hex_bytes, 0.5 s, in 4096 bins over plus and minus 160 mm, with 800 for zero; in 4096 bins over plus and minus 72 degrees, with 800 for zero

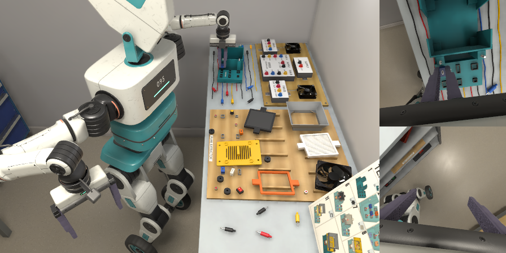R -307 764 446, 0 100 0, -79 0 -61, 128. L 120 923 1432, 0 100 0, 99 0 -15, 14. Base. Camera 993, -4 69 72, 100 6 0

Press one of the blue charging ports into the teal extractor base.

8008008008008008000007837E47FC800800800FFF800800800
